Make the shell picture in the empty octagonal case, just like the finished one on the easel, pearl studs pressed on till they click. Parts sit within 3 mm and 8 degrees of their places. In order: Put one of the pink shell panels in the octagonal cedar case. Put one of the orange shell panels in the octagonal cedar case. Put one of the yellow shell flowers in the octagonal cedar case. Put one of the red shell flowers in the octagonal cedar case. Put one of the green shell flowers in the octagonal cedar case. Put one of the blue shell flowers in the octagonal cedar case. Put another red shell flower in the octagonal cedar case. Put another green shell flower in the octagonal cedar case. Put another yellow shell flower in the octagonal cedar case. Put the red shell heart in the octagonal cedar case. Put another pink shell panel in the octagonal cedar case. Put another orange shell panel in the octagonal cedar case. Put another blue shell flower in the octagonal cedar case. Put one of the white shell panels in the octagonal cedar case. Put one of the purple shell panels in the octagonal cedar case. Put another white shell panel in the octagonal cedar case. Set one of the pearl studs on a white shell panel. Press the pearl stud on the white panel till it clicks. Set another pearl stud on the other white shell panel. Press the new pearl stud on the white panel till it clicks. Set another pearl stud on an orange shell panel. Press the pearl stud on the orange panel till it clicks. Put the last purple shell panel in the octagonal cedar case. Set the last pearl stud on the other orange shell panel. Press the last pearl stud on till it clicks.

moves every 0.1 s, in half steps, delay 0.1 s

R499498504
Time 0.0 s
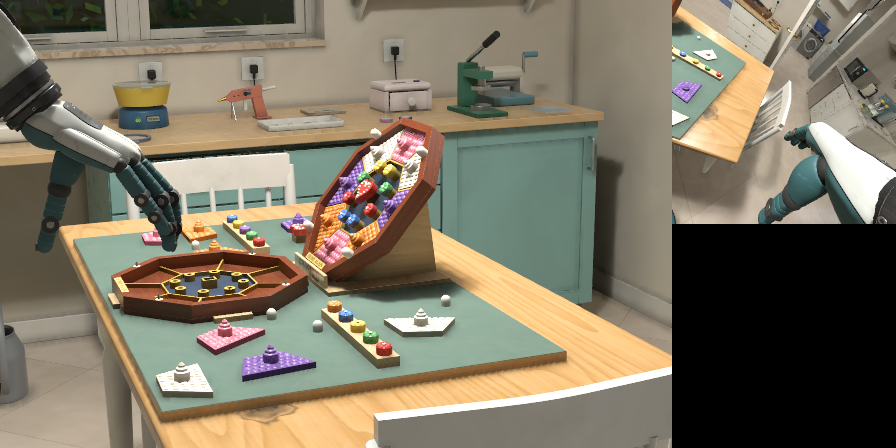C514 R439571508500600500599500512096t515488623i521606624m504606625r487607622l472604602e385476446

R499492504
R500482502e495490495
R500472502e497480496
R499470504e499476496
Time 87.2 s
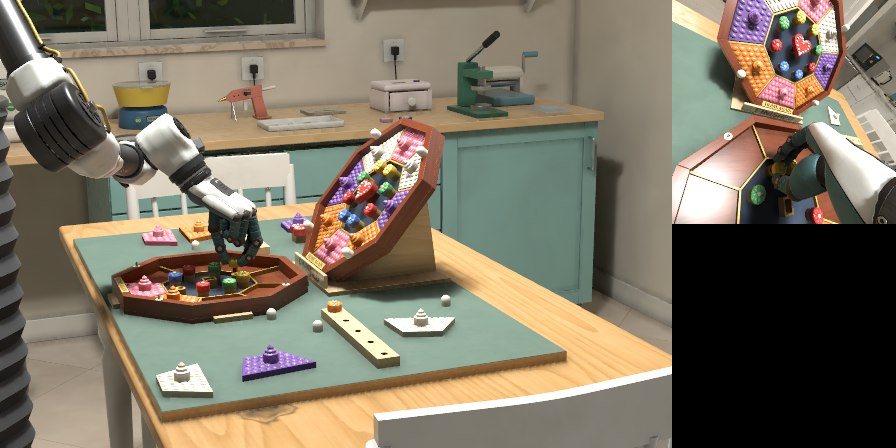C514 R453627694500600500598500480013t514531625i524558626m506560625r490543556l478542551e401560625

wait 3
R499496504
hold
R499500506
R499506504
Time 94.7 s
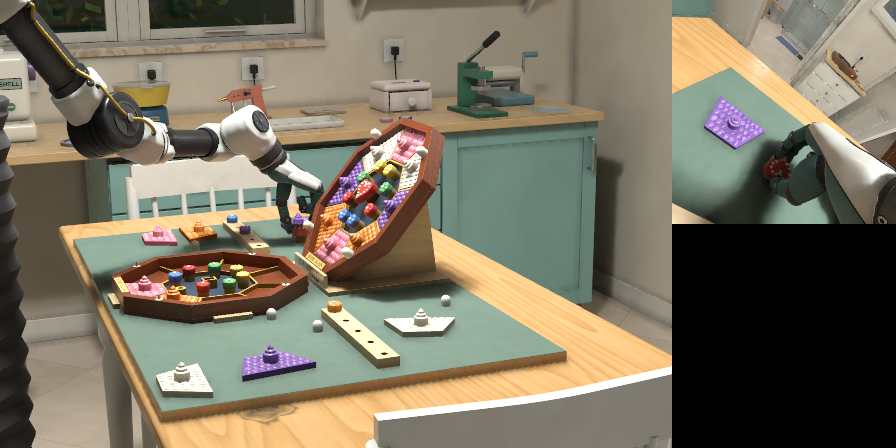C514 R479631766499600500595501533025t515527624i524566625m506568625r490540563l479539558e402571699

R496448497500498498500r500500497l501500497
R491440493500484498500
R482448483500466500500r500500497l500500498
R475462476500452500500l500500498
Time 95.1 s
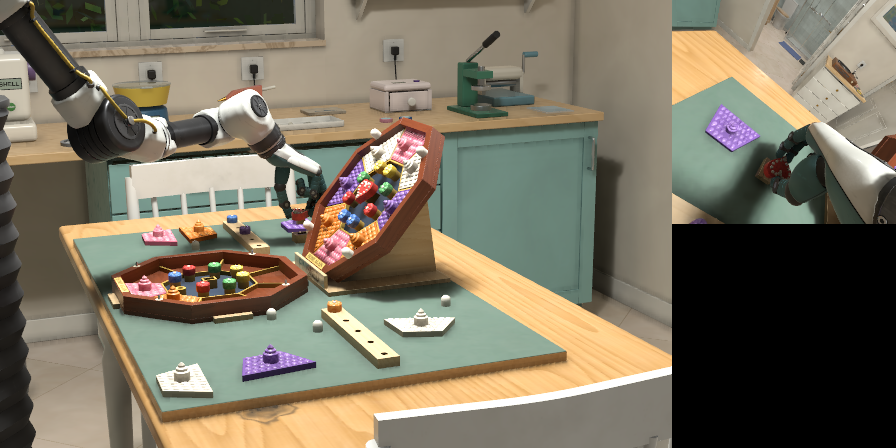C514 R478623765500600500592500539025t515527624i524566625m506568625r490540561l479539555e403572695

R471474472500444500500
R470486468500438500500r500501498l500501498
R470492466500436500500
R471494464500438502500
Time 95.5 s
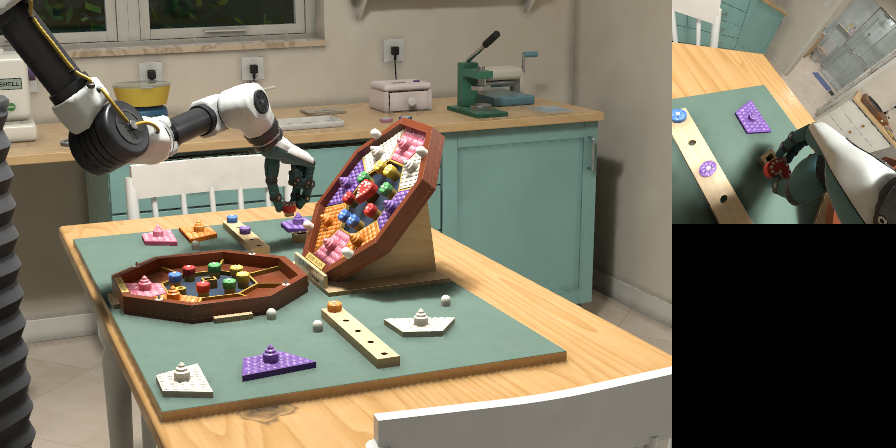C514 R472619758501600500565500576025t515527624i524566625m506568625r490541558l479540553e408573675

R469496464500438502500t501517495r500501499l500501499
R469496460500438500500
R470498456500438500500
R470496450500438502500i499490498r499501499l500501499
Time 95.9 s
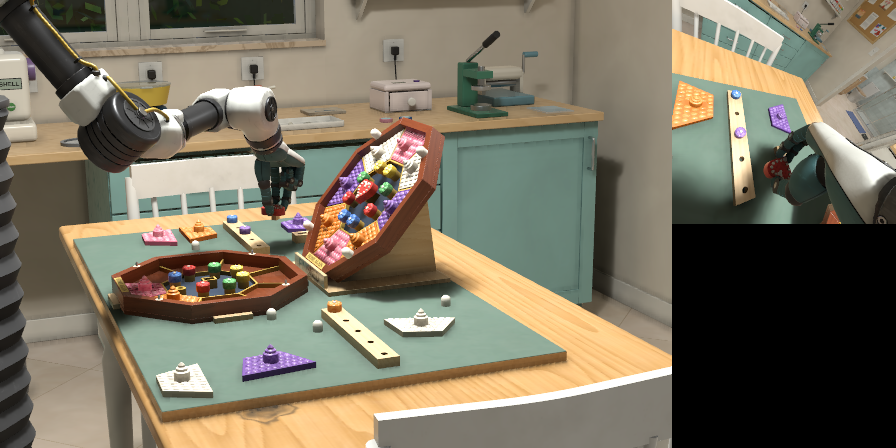C514 R466618751501600500532500595025t515527624i524566625m506568625r490541557l478541552e414569664

R471496446502440502500
R469496441502440502500
R470498437500438502500
R471496432500438500500
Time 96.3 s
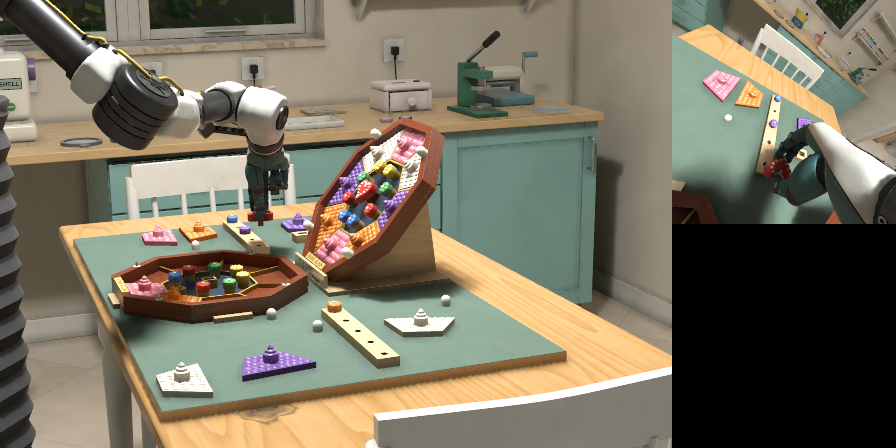C514 R460618740500600500489500599025t515527624i525566626m506568625r490542556l478542551e422557651

R473496428500440500500
R474498422500438502500
R475498418500438502500
R477496416500438502500
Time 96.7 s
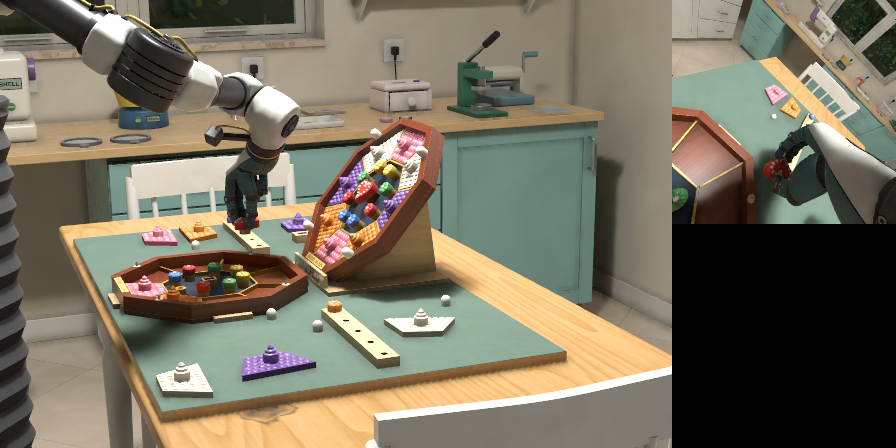C514 R454619723500600501443500582025t515527624i525566626m506568625r490542556l478542551e431540642

R479496418498440500500
R480496421498438500500
R482496425498440500500
R483496429500438502500
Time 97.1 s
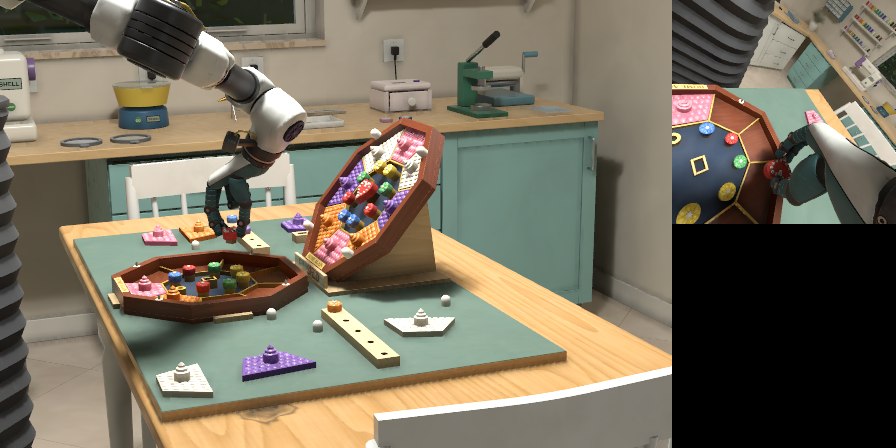C514 R449619707501600500414500551025t515527624i525566626m506568625r490542556l478542551e435530640

R485496433498438502500
R486498438498440500500
R486498442498440500500
R485500450500440500500
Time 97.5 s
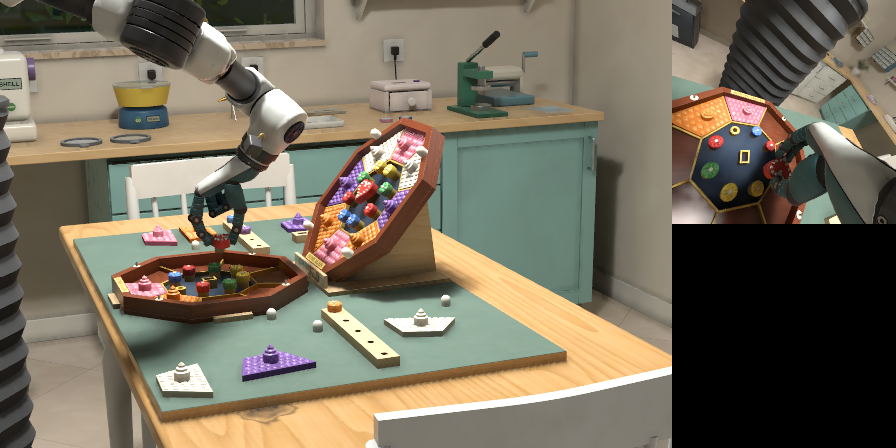C514 R446619694500600501400500509025t515527624i525566626m506568625r490542556l478542551e435528639

R484506453498440500500
R485518462498446500500
R488526470498456500500
R492524483500474500500
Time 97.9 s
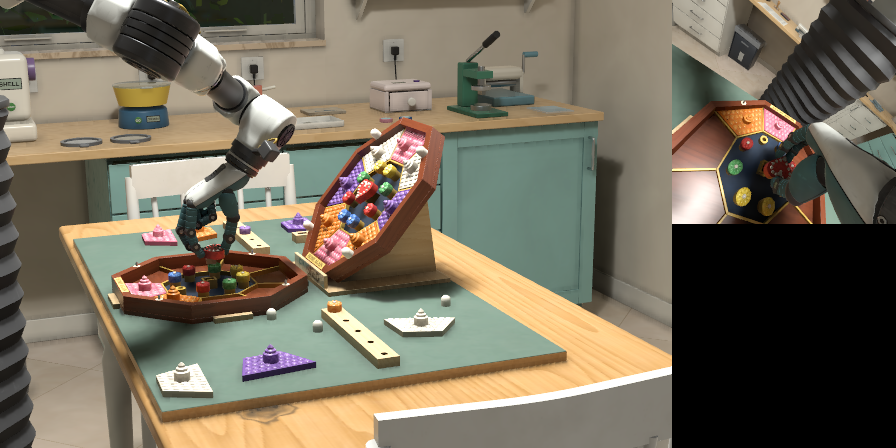C514 R444622686500600500404500472025t515527624i525566626m506568625r490542556l478542551e432535637

R497518494t503517496i497490497r500501499
R500508500
hold
R498498502
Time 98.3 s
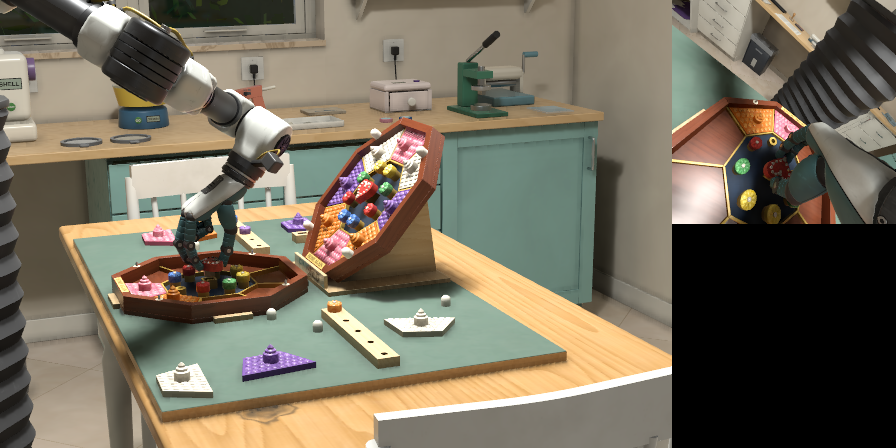C514 R444625685499600501405500467025t515526625i524566626m506567625r490543556l478542551e429540637

hold
R498496502
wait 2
R499496504
hold
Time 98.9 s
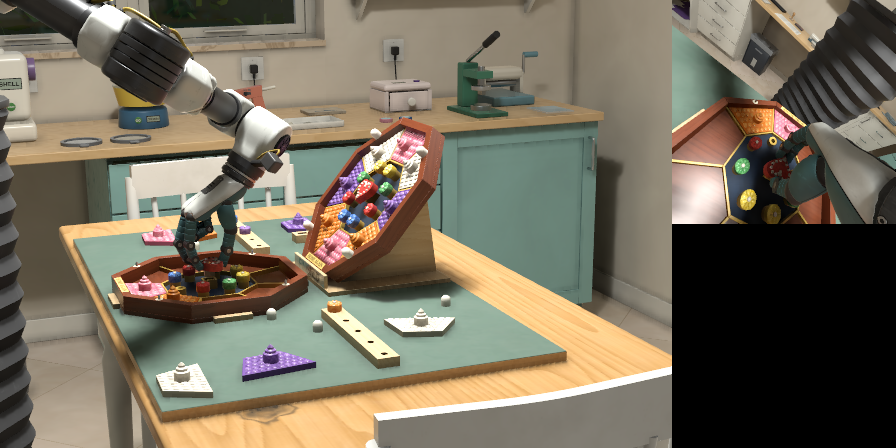C514 R444625685500600500405500468025t515526625i524566626m506567625r490543556l478542551e429540638

hold
Rt501517495m500493498
hold
hold
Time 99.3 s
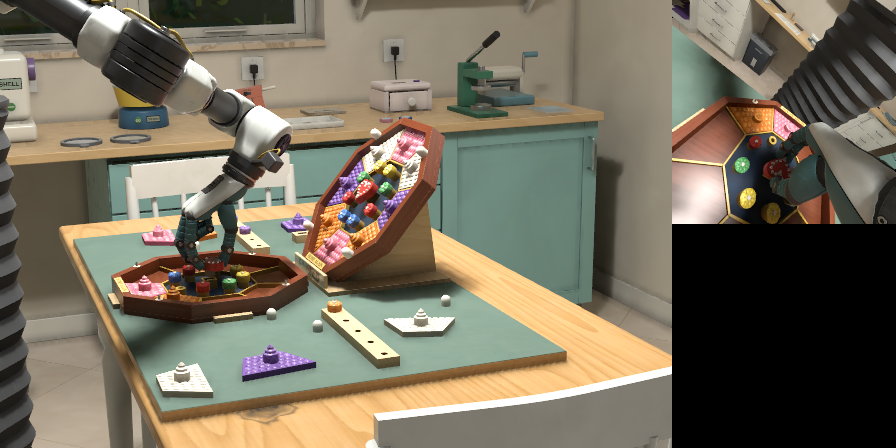C514 R444625685500600500405500468025t515527624i524566626m506568625r490543556l478542551e429540638

R496498499500498500500
R496498499500494500500
R496500499
R498504502
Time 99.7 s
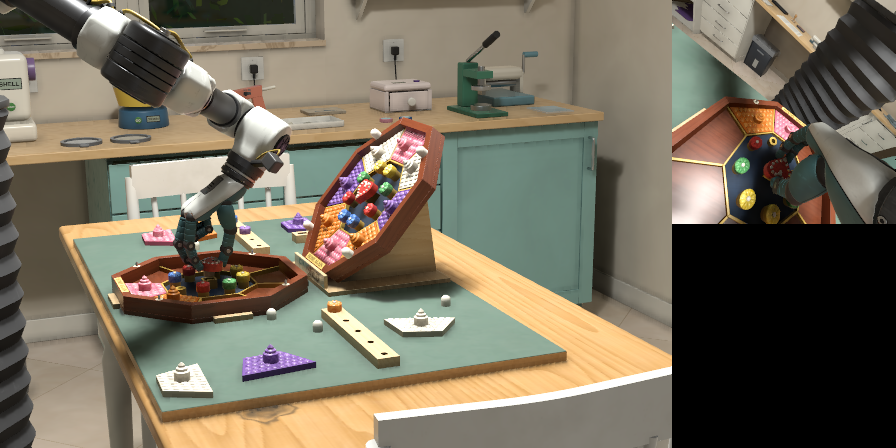C514 R443626685500600500406500465025t515527624i524566626m506568625r490543556l478542551e429541638

R498508500
R498510500
R498510502
R498508502
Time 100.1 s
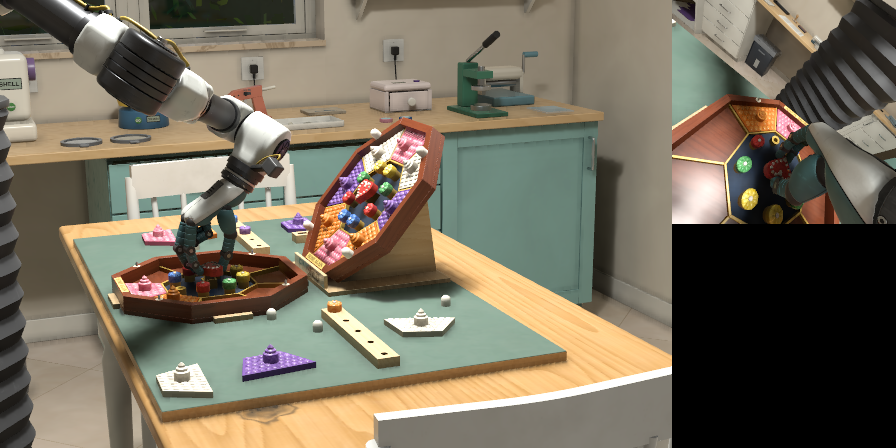C514 R443628685499600500406500465025t515527624i524566626m506568625r490543556l478542551e427545638

R498506502
hold
R498500502
hold
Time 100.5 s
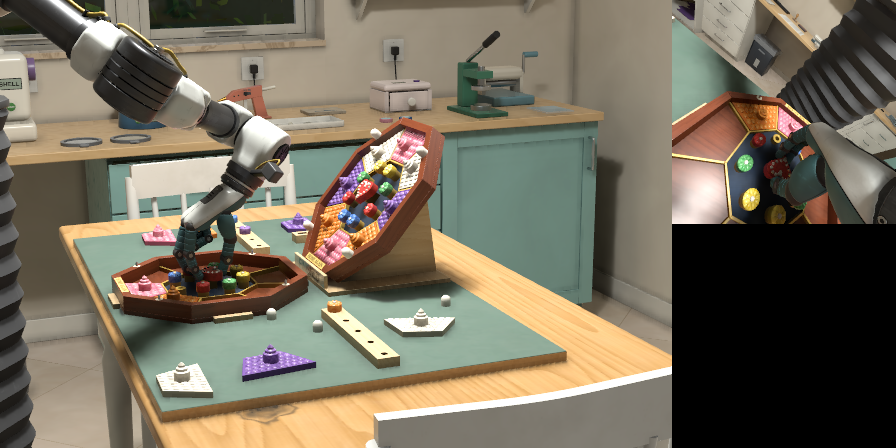C514 R443629685500600500406500465025t515527624i523566626m506568625r490543556l478542551e426546638

hold
Rt501515496i499491498
R498494500t500507498i500496499m500497499
Rt500499500i500501500m500501500
R498492502t500497500i499503500m500503500
